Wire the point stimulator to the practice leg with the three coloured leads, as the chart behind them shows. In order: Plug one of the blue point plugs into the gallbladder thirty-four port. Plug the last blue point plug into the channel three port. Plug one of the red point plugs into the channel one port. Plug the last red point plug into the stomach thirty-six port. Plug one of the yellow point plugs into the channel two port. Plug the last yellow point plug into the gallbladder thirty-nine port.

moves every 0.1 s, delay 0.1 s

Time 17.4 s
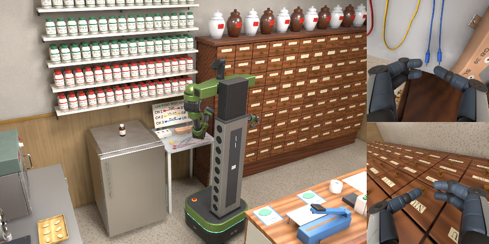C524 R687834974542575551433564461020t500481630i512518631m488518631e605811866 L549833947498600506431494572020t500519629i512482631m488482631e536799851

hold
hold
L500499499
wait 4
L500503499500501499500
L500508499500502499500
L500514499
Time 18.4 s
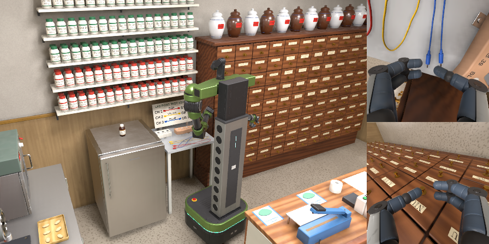C524 R687834974542575551433564461020t500481630i512518631m488518631e605811866 L550836947498600504432496573020t500519629i512482631m488482631e536798852

L500517499500503500500
L500519498500503500500
L499521498500503500500
L499520498500502500500
L499517499
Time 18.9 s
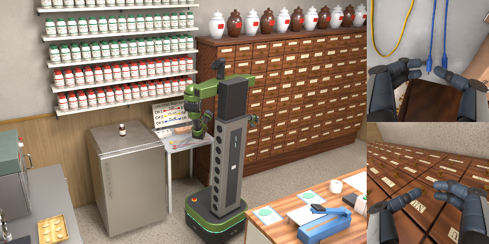C524 R687834974542575551433564461020t500481630i512518631m488518631e605811866 L550843947498600503434496575020t500519629i512482631m488482631e535799850

L500513499
L500510499
hold
hold
hold
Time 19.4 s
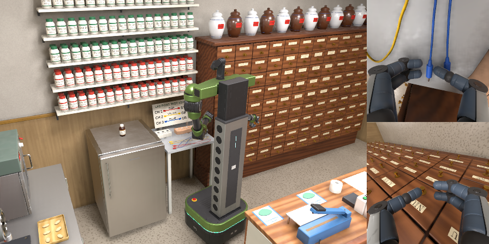C524 R687833974542575551433564461020t500481630i512518631m488518631e605811866 L550847947498600504435496576020t500519629i512482630m488482630e535800850

L500504498t500497501i500503501m500504501
L499504498t500496501i500504501
Li500504501m500505501
Lt500496500i500505500m500505500
Lt500496500i500505500m500505500
Lt500496501m500505500
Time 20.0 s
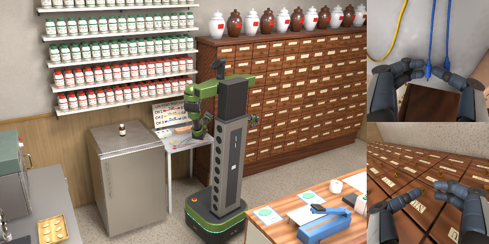C524 R687834974542575551433564461020t500481630i512518631m488518631e605811866 L549847947498600504435496576011t500515629i512487630m488487630e535800850

Lt500501501i500499500m500500501
Lt500496497i500503498m500503498
L500505497t500490493i500508495m500508495
L500504497t500486490i500511494m500511493
L499500498t500487492m500510495
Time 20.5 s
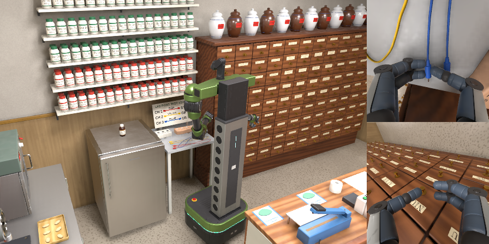C524 R687834974542575551433564461020t500481630i512518631m488518631e605811866 L549848947498600504435496576006t500512627i512489629m488490629e535800850

L499495498
L499489498
L500483498502501500500t500489494i500510495m500511495
L500480498506505502500m500511494
L499480497511509505500
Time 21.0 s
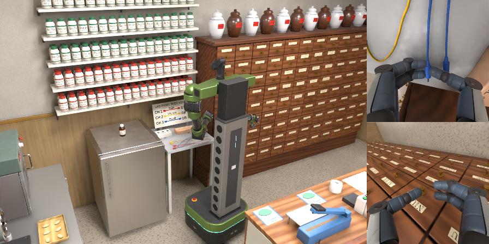C524 R687834974542575551433564461020t500481630i512518631m488518631e605811866 L549845947499600504435496576004t500511626i512490629m488490630e535800849

L496478496516514509500
L494474495520517512500
L489472493521520515500
L485471491521520518500
L480473490520520522500
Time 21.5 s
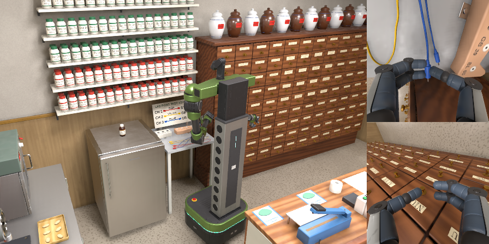C524 R687834974542575551433564461020t500481630i512518631m488518631e605811866 L547834946487594530456467584004t500511627i512490629m488490630e531807833

L476474489519519525500
L472477489517518527500
L469480488515516529500
L467482488513515530500
L465484489511514532500
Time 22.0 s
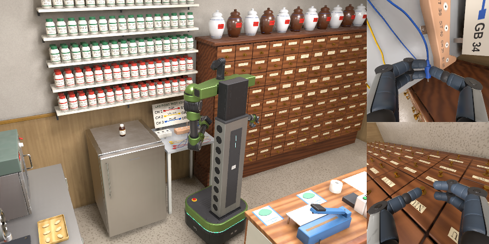C524 R687834974542575551433564461020t500481630i512518631m488518631e605811866 L535823942467575558497438578004t500511627i512490629m488490630e524811815

L464487491509513533500
L462491493508511534500
L461495495506510534500
L460499497504509534500
L459502499502509535500
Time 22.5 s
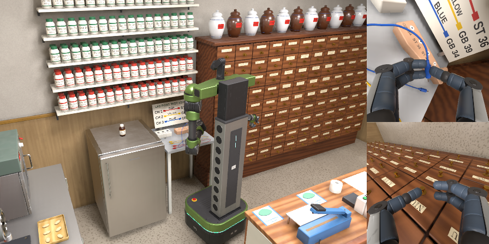C524 R687834974542575551433564461020t500481630i512518631m488518631e605811866 L521818940451549572537437568004t500511627i512490629m488490630e520811804

L459504501500508535500
L459505503499508535500t500490495i500511494m500511493
L460506506499508533500
L461508510498508532500
L464509514496508530500
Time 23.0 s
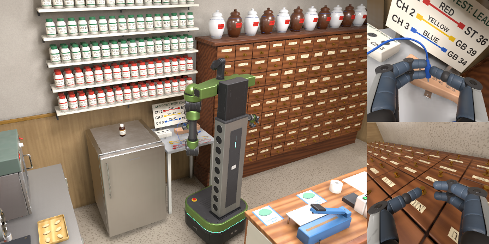C524 R687834974542575551433564461020t500481630i512518631m488518631e605811866 L503820941442520579571466561004t500511627i512490630m488490630e521811800

L469510517496509527500
L475510518495509524500
L481509517496508520500
L485508516496507516500
L489506514
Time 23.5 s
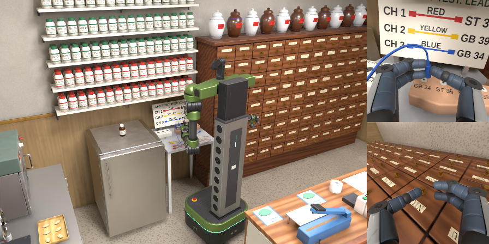C524 R687834974542575551433564461020t500481630i512518631m488518631e605811866 L490824949449502586586503551004t500511627i512490630m488490630e520811809

L491504512t500487492m500511494
L495502508500501501500
hold
hold
hold
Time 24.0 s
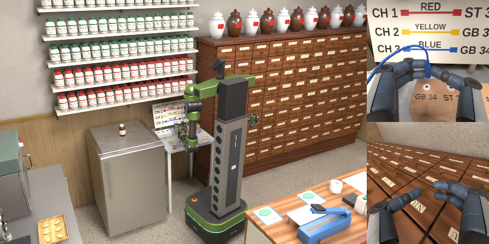C524 R687834974542575551433564461020t500481630i512518631m488518631e605811866 L487825953452500588587509548004t500511627i512490630m488490630e519811813

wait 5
L499504499499500500500
L498508498497500501500
L498510498
L499508499
L500507499
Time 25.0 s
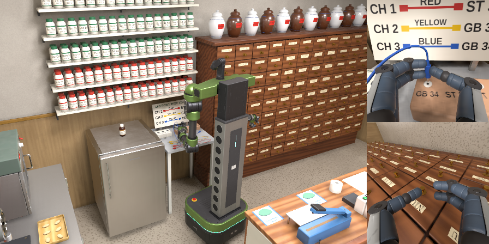C524 R687834974542575551433564461020t500481630i512518631m488518631e605811866 L487828953452502588587511548004t500511627i512490630m488490630e519811813

L500506499
L500506499
L500505499
hold
hold
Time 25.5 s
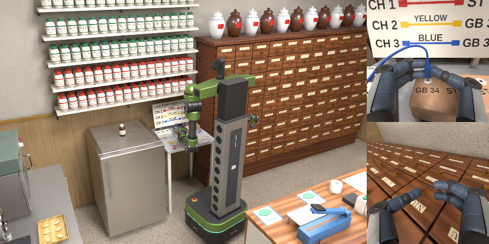C524 R687833974542575551433564461020t500481630i512518631m488518631e605811866 L487830953452502588587511548004t500510627i512490630m488490630e519811814

hold
L500505498
L500509498
L500512498
L500512499
L500513498
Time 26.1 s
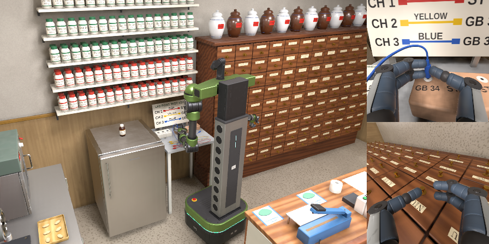C524 R687833974542575551433564461020t500481630i512518631m488518631e605811866 L487832953452501588587511548004t500510627i512490630m488490630e519811814

L500514498
hold
L500509498
L500505498
L500501498
